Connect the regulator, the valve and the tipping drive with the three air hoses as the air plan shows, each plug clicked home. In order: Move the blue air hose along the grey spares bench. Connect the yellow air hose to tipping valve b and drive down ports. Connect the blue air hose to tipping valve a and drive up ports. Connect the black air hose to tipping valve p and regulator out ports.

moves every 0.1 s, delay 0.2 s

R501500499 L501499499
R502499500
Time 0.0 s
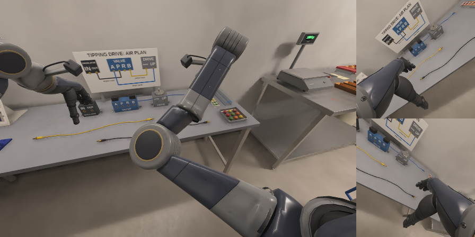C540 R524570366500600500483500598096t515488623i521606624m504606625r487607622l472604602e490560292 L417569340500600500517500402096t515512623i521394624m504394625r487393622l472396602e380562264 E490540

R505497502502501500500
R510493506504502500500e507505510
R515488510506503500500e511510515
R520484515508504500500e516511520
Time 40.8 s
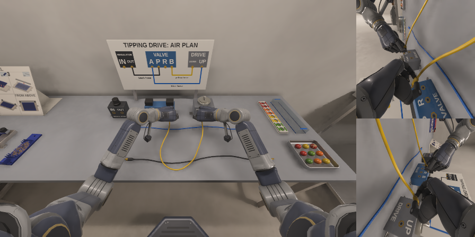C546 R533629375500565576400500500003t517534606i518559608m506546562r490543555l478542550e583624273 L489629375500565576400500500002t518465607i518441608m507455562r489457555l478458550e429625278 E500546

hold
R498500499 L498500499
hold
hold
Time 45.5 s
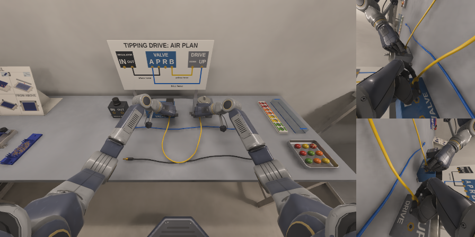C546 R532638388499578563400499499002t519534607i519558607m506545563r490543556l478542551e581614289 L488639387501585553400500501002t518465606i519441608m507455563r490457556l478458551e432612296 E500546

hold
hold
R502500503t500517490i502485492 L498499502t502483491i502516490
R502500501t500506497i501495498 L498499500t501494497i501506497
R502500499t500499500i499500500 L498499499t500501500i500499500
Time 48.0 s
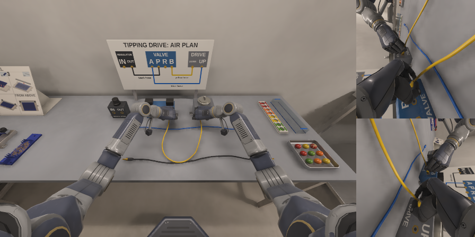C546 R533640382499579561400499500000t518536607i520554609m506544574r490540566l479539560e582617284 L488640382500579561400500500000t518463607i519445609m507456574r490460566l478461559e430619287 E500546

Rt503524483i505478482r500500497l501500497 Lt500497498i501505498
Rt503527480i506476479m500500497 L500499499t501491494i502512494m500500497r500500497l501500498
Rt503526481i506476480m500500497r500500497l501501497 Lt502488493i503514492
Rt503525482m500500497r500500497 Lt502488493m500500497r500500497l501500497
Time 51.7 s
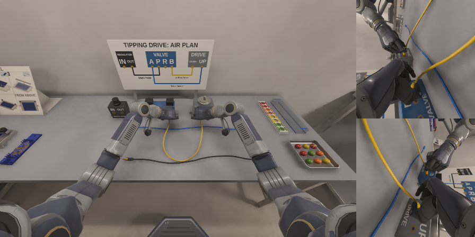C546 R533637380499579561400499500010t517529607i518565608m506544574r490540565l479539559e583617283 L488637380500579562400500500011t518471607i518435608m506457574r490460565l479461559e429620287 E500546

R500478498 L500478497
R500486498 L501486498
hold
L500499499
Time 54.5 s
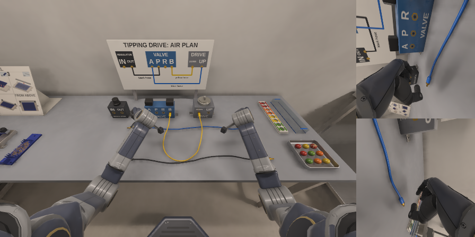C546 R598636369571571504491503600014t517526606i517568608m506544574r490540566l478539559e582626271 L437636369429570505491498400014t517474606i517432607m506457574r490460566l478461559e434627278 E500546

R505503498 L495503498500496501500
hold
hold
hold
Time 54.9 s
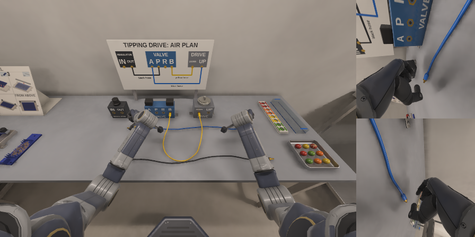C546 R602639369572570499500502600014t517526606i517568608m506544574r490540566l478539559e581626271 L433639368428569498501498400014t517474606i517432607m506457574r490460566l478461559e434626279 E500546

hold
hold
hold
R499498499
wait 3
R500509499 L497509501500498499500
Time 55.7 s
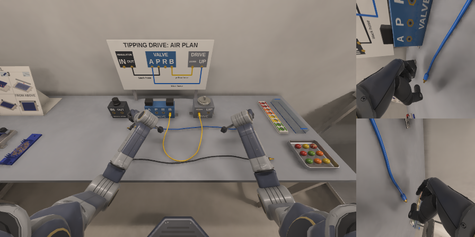C546 R602639369572570499499502600014t517526606i517568608m506544574r490540566l478539559e581626271 L434639368428569498501498400014t517474606i517432607m506457574r490460566l478461559e434626279 E500546

R501518499500499500500 L496517503500496499500
R501522498 L496521503500495500500
R501520498 L497520502500496500500
R500515499 L498516501
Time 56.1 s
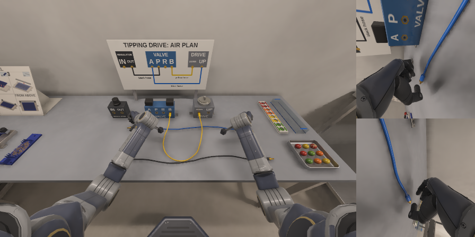C546 R602644369572570500499502600014t517526606i517568608m506544574r490540566l478539559e581627270 L433644369428570495504498400014t517474606i517432607m506457574r490460566l478461559e435627279 E500546

R499510499 L499511500
R499504499 L500505499
Li500500501
Li500501501
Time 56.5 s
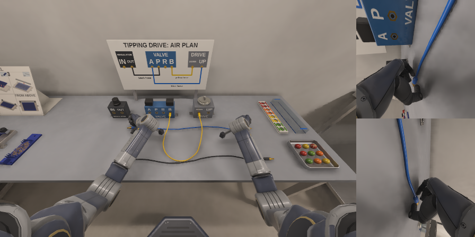C546 R603649369572569500499501600014t517526606i517568608m506544574r490540566l478539559e579628268 L432649370428570494507498400014t517474606i517432607m506457574r490460566l478461559e436627279 E500546

Rt500504500i500496500 L500503499t501496500i500504501
Ri501495500 Lt501495500i501505500
Rt501504500
Rt501503500i501495500 Li500505500
Ri501495500 Li500505500
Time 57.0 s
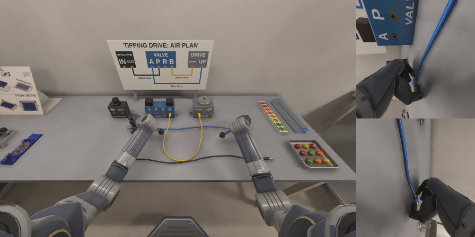C546 R603649369572569500498501600011t517529606i517566608m506544574r490540566l478539559e579628268 L432649371428570494507499400011t517471606i517433608m506457574r490460566l478461559e436627279 E500546

Lt500499500
Rt500502500i500495500 Lt500498500i500505500
Rt500502500 Lt500497500
Rt500503500i500495500 Li500505500
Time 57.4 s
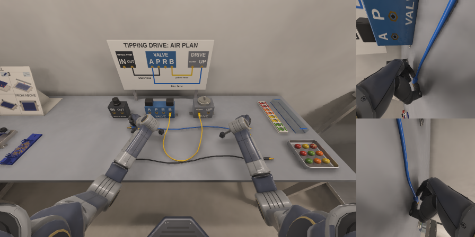C546 R603649369572569500498501600006t517532606i518562607m506544574r490540566l478539559e579628268 L432649371428570494507499400007t517469606i518437607m506457574r490460566l478461559e436627279 E500546

Rt500503500 Lt500497500
Rt500499500i500499500 Lt500502500i500500501
Rt501501499i501498499m500500499r500500499 Lt501499499i501502499m500500499
Rt501504497i501495497m500500497r500500497l501501498 Lt501496498i501505498m500500497r500500497l501500498
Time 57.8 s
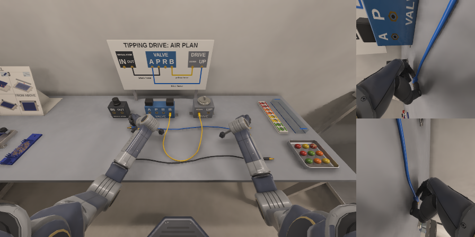C546 R603649369572569501498501600003t517534606i518560608m506544574r490540566l478539559e579628268 L432649371428570494507499400003t517466606i518440608m506457574r490460566l478461559e436627279 E500546

Rt501507497i501493497 Lt501493497i501507497
Rm500500497r500500497l501501497 Lm500500497r500500497l501499497
Ri501493498m500500497r500500497 Lt501494497i501507497m500500497r500500497l501499497
Rm500500497l500500498 Lm500500497
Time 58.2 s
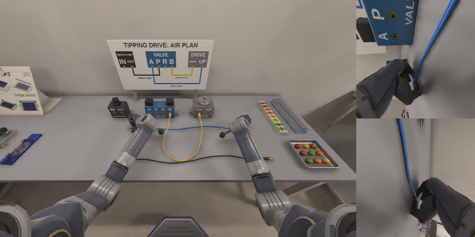C546 R603649369572569500498501600002t517534605i518560607m506544572r490540564l479540558e579628268 L432649370429570494507499400002t517466606i518440607m506457572r490460564l479461558e436627279 E500546

Rt501506497m500500497r500500497l500500498 Lm500500497r500500497l500500498
Ri501492497m500500497l500500498 Lm500500497r500499497l500500498
R500502497t501509496i502490496m500500497r500501497l500501498 L500502497t501492496i502509496m500500497l500500498
R499494495499500499500t502514493i503485492m500500497l500501498 L501494495499500501500t502486493i503514493m500500497r500499498l500499498
R499483492499500498500t502517491i503483490m500500497r500501498l500501498 L501484493499500503500t502483491i503517491r500499498l500499498
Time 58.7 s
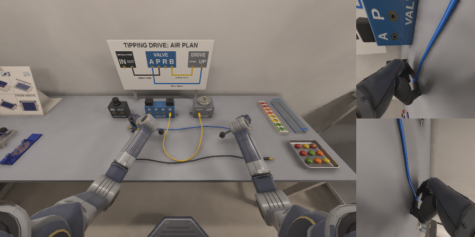C546 R603649369572569500498501600002t517534606i518559607m506544567r490540560l479540554e579628268 L432649370429570494507499400002t517466605i518440607m507457567r490460559l479460554e436627279 E500546

R498471490500500497500i503484490r500501498l500501498 L502472492500500504500t502484492i503515492m500499498e497495505
R497466486500500496500t501512494i501488493m500501498 L503466489500500504500t501489494i502511494m500499498r500499498l500499498e496494506
R497463476500499495500t501508496i500491495m500501498 L503463482500501504500t501492496i501508496
R497464465500498495500t501509495r500501499 L502465474500502505500m500499498r500499499
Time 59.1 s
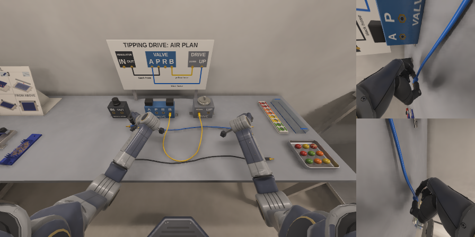C546 R602641366574567500498502600002t517534606i519559608m507544564r490541557l478541552e579628267 L433641367426567494507498400002t518466606i518441608m507456564r490459557l478459552e435626279 E500546

R498472452500497495500 L501473464500502505500t501491495i502509495m500499499r499498499
R499482442500497496500t501512494i502489494r499502499e481518457 L501481456500503504500t501489494i502511494
R499490437500496497500t501513493i503487492 L500488452499504503500t501487493i502512493
R500493437500496497500t501515492i503485491 L499492452499505503500t502486492i503514491
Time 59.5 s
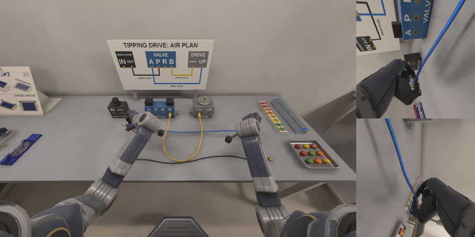C546 R601628349579562503494502600002t518534606i518559608m507545562r490542556l478542551e577632259 L434628355421562497503499400003t518466606i519441608m507455562r490457556l478458551e434628276 E500546

R500494439500496497500t502517491i504484490 L499494453500504503500t502484491i504516490
R499493442500496497500t502519489i504482488 L500495455500504503500t502482490i504517489
R495493449500492497500e423487462 L502495461500509503500
R490493459501487497500e437480466 L505493469500516503500
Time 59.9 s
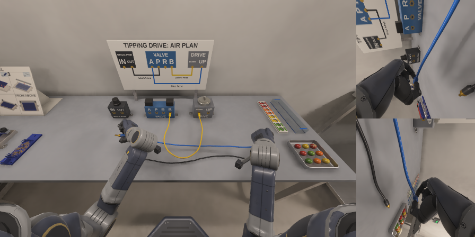C546 R601624323580559510487501599002t518534606i518559608m507545562r489543556l478542551e554638237 L434624335419559503496499400003t518466606i518441608m507455562r489457555l478458550e436635260 E500546

R483493484501482497500t502518490i504483489 L508492484501520503500t501485491i503514491
R479494511501479497500 L510493500502522503500t500490494i502510494
R476496530501478498500t502518489 L511495513501523502500t500491495i502509495
R475496537501478499500t501517490i503484490 L511496520501524501500t500489494i502511494
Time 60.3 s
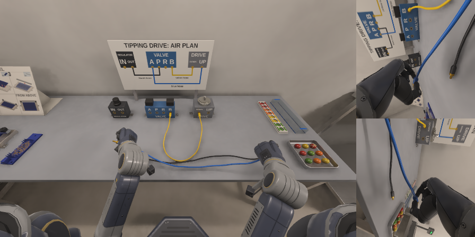C546 R595621313579555528466500594002t518534607i518559608m507545562r489543556l478542551e528632224 L437621327420555523472500404003t518466606i518441608m507455562r489457555l478458550e446639238 E500546

R474496539501477499500t502518489i504482488 L510497523501524501500t501487493i503512493
R474496539501477499500 L509497524502524500500t501486492i502514491
R473497538501477500500 L510498526501524500500t502484491i502515490
R473499538500476501500 L510500527500524500500t503483491i499516489
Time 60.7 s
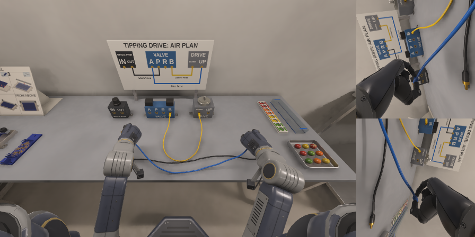C546 R583619330566553554437500577002t518534607i519558608m507545562r489543556l478542551e540637228 L441619336432553551440500420002t517465606i521441608m507455562r489457555l478458550e450638232 E500546

R472502539499476501500 L510502529499524499500i498516489
R472505540498477501500 L510504531498524499500i503518488
R471507540497477501500 L511506532497524499500i504517489e465494536
R470509539495478501500e541488537 L511509532495523498500e463489537
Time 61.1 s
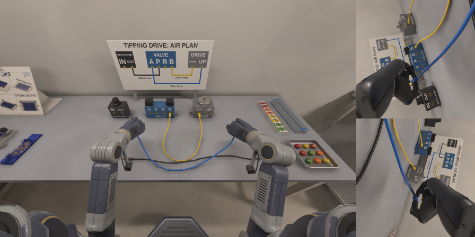C546 R571620348543553573414501551002t518534607i518558608m507545562r489543556l478542551e557638241 L447620350454554571416500446001t516464605i519442608m507455562r489457555l478458550e444638241 E500546

R470511537494479502500 L511511533494522498500
R473513535494480502500 L511512533495522498500
R476513530495483502500 L510511529495519498500
R480511524496486502500 L508510524495515498500
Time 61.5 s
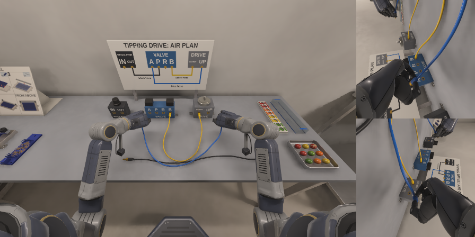C546 R557624365518560578402502521002t518534607i518558608m507545562r489543556l478542551e574634257 L453624365481560578403498477001t517464605i518442608m507455562r489457555l478458550e429634257 E500546

R486508517497490501500 L506507517496511499500
R491505511498493501500 L504505511498508499500
R495502505499496501500t501518490i504483489 L503502505t503489495i503513493
Rt500513493i502487492l500500499 Lt503493497i502509495
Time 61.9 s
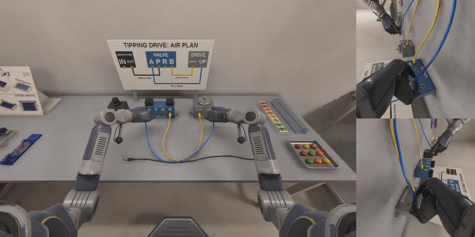C546 R549629375502565576400501502002t518534607i518558608m507545562r489543556l478542551e580627269 L456628374498565576400500497001t517464605i518442608m507455562r489457555l478458550e421627269 E500546

Rt500508496i502491495
Lt501493497
L499500499
hold
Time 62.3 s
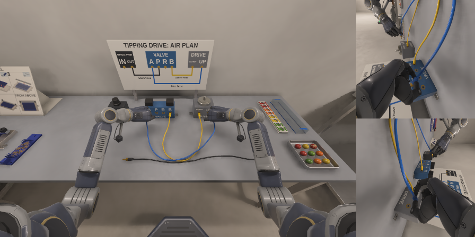C546 R548629376500565576400500500001t516535606i523558608m507545562r489544555l478542550e581626271 L457629375500565576400500499002t519465606i519442608m507455562r489457555l478458550e420626271 E500546

hold
L500499499500501500500
R500500499499500500500t501508496i501493495l501500501 L500500499498501500500t501493498i501508496
R500503501498500500500t502507497i501494496 L500503501495501500500t501494498i501507496
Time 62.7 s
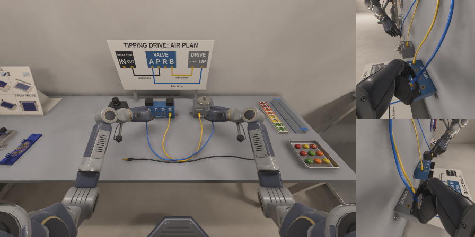C546 R548629376500565576400500500002t517534607i519558608m507545562r489544555l478542550e581626271 L457629375500565576400500499002t518465606i519442608m507455562r489457555l478458550e420626271 E500546

R499506503496501500500 L500506503492501500500t501495498i501506496
R499509504495501500500t501506497i501494497 L500508504489502501500i501506497
R499511505494501500500i500495497 L500509504486502501500t500495498
R499512506493501500500t500505498 L499510504485502500500i501505497
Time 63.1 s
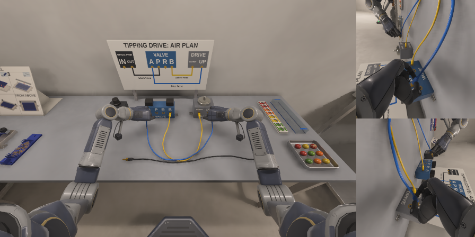C546 R548631377501568573400500501003t518534607i519558608m507545562r489544556l478542551e581625273 L457632376501572570400500501002t518466606i519442608m507455562r489457555l478458550e419624274 E500546

R500511506494501500500 L499511505485503500500
R500509507495501500500i501495498 L499510506486502501500t500496498
R499506508496501500500m500500501 L500507507488502501500
R500503507r500499500 L500505508493501500500m500500501r500500501l500500501
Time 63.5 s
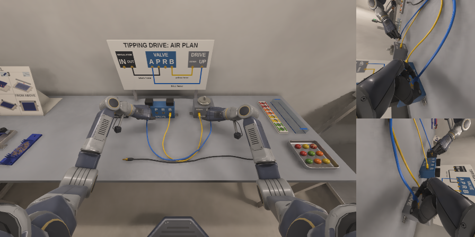C546 R548637379501575566400500502003t518534607i518558608m507545562r489544556l478542551e581623276 L457637378503585552400500505003t518466607i519442608m507455562r489457555l478458550e418617283 E500546

R500501505 L500502508497501500500
R500500502 L500500504499500500500
Ll501500500
L499499498500500500500
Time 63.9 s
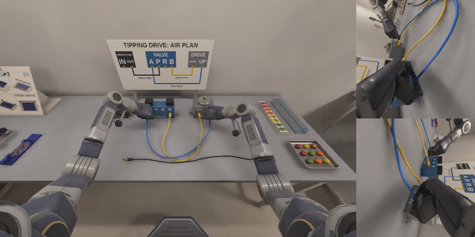C546 R547639382502577564400500503003t518534607i518558608m507545563r490543556l478542551e581621280 L457639381503590543400500507003t518466606i519442607m507455563r490457556l478458551e419610291 E500546

hold
hold
hold
hold
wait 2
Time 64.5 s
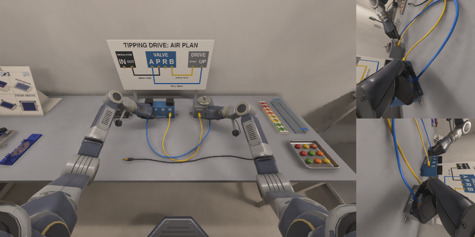C546 R547639383502577564400500503003t518534607i518558608m506545563r490543556l478542551e581620280 L456639381503590543400500507003t518466606i519442607m506455563r490457556l478458551e419610291 E500546

R501499500496496500500 L501500501498500500500
R501499502493492500500 L502500503496500500500
R500498504496494500500i501495497 L502499505496500500500
R499499504 L501499504
R500499504500499500500 L499498504
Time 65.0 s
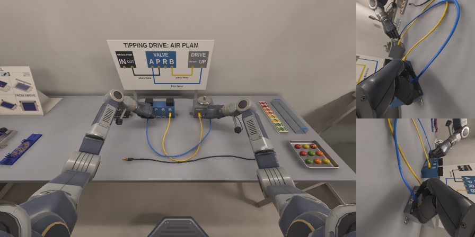C546 R548639383498581559400500496003t518534607i518558608m506545563r490543556l478542551e582617284 L457639382503592540400500507003t518466606i519442607m506455563r490457556l478458551e420608293 E500546

R500499503i501496498 L500499503
R500499502500500500500r500500501 L500499502t500495498
Lt500494498i501506497
Ri501495498 Lt500493497i501507497
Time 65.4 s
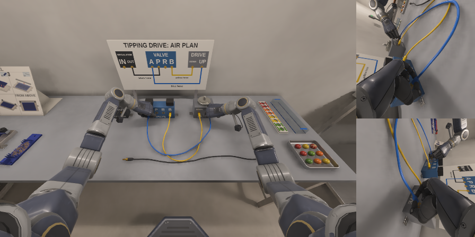C546 R547639385497581559400500495003t518534607i519558608m506545563r490543556l478542551e582615286 L457639384503592539400500507003t518466606i519442607m506455563r490457556l478458551e420606296 E500546

Rt500506497i501494497r500500499 Lt501492497i501508496r500500499
Rt500509496i501492496 L500500500501500500500t501489495i502510494
R500499499501500500500t501514492i502487492m500500501r500500501l500500501 L499499499503500500500t502482490i503516489r500501500l500500501
R501498499t502521487i504481487r500500501 L499499498506500500500t503479487i505520486
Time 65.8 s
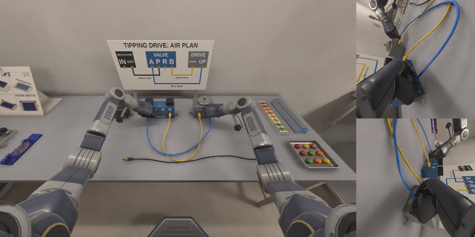C546 R547639386497581559400500495003t518534607i519558608m507545563r490543556l478542551e582615287 L457639385503592540400500507002t518466606i518442608m506455563r490457556l478458551e420606296 E500546

R501498500502500500500t502522486i504480486r500501500 L499498499508500500500t502481488i503519487
R501498502t502521488i503482488m500500499r500500499l501500499 L499498501509500499500t501485492i502515490m500500499r500499499l500500499
R502499504502500500500t502523486i504480486 L499498503508500499500t501490495i502511493m500500498
R502498506r500500499 L499498505507500500500t501488494i502513492m500500499
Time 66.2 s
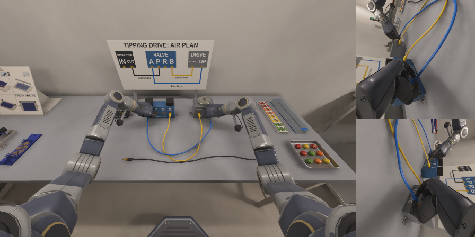C546 R548639385497580560400500495002t518534607i519558608m506545564r490543557l478542552e582615286 L457639385503588548400500507001t518465606i519442608m506455563r490458557l478458552e420609292 E500546

R501498508 L499498507t501485492i502515490
R501499509501501500500 L499498508t501483491i503517489
R501499506 Lt501481489i504519487
R501499505 Lt501480488i504521485
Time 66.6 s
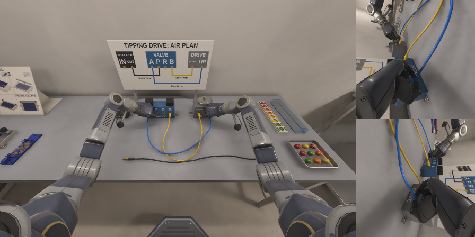C546 R548639388497579561400500494002t518534607i519558608m507545563r490543556l478542551e582614288 L457639387504584554400500507002t519464606i519441608m507455562r490457556l478458551e420612291 E500546

hold
hold
R502499503t500512494i501489494 L499498501t500489494i502512493
R502499501t499500500i500499500 L499498500t500499500i500501500
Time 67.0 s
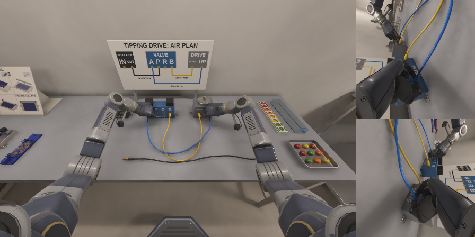C546 R548639388497579561400500495002t519535607i519558608m507545563r490543556l478542551e581614288 L457639388504584554400500507001t519464606i519441608m507455562r490457556l478458551e420611292 E500546

R502499499t500498500i500501500 L499498498t500502500i500499500
R501500497t500497501i501503500 L499499496501499500500t500503501i500497500e495502496
R500501492500501500500t500496500i500504500 L499501492502498500500t500504500i500497499
R499502487499502500500t500496500 L500502489504496499500
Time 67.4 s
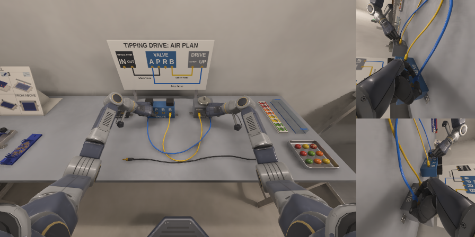C546 R548638388497578562400500495004t519533607i519560608m507545563r490543556l478542551e582615287 L457639387504584555400500507004t519466606i519439609m507455562r490457556l478458551e420611291 E500546

R499502486499503500500t500498500 L501503488505496499500i499498500
R499502488500503500500t500499500i500502500m500499505r500500503l501498502 L501503489505496500500t499501500m500501503r500502502l501501502
R499501493500502500500t499500500i499501500m500499506r500498506l500498505 Lt499501500i499499500m500502507r500501504l500501503
Rt499500499m500500506r500499504l500499504 L501500498501499500500m500502508r500502507l501502506
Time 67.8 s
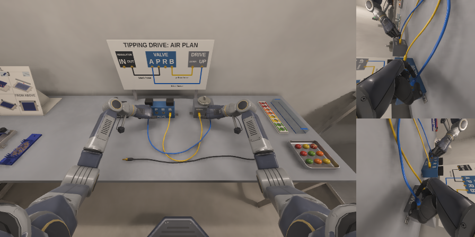C546 R548639383499579561400500499009t519530607i519563608m507545563r490543556l478541551e582618283 L457640383501580560400500502008t519469606i518436608m507455562r490457556l478458551e419616284 E500546

Rm500500506r500498505l500499503 Lt499501500m500501507l500501504
Rt499505500i500495500m500500506r500498505l501499505 Lt499496500i500504500m500500506r500501507l501501506
Lt499495500i500505500r500501504
Ri501494500 Li501505500
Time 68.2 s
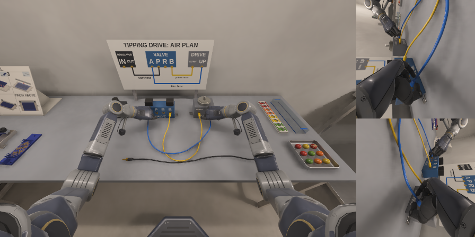C546 R548640382500579561400500500009t518530606i518564608m507544571r490541562l478539556e581619281 L457640382500579561400500500008t518470606i518436608m507457571r490459562l478460556e419619282 E500546

Ri501494500r500500501 Li501505500
Ri501494500 Li501505500
Rt500501499i500494499 Lt500499500i500505500
Rt500502499i500494499 Lt500498500i500505500
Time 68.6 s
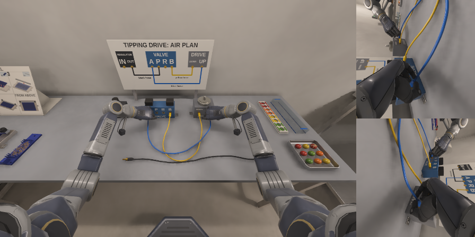C546 R548640382500579561400500500000t517535607i519557608m507544574r490540566l479538560e581619282 L457640382500579561400500500000t517465606i519442608m507457574r490460566l479461560e419619282 E500546

Rt500503500i501495499 Lt500497500i500500499
Rt500504500i501495499 Li500500499
Rt500505499i500500499 Lt500496500
R501500499t500506497i501494496r500500499l500501499 Lt500496500
